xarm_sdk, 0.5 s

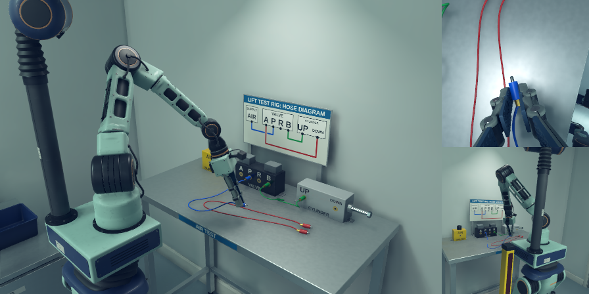R 458 -83 88, 17 -31 -94, -86 -50 0, 12. Base. Camera -440 -867 738, 67 65 -35, 69 -72 -2
arm.set_servo_cartesian([457.6, -83.3, 88.0, 179.7, -20.6, -59.6])
arm.set_gripper_position(77)
base.move(0.0, 0.0, 0.0)

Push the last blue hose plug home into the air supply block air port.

arm.set_servo_cartesian([500.5, 55.6, 88.2, 179.6, -20.4, -38.0])
arm.set_gripper_position(3)
base.move(-0.1, 0.1, 0.0)
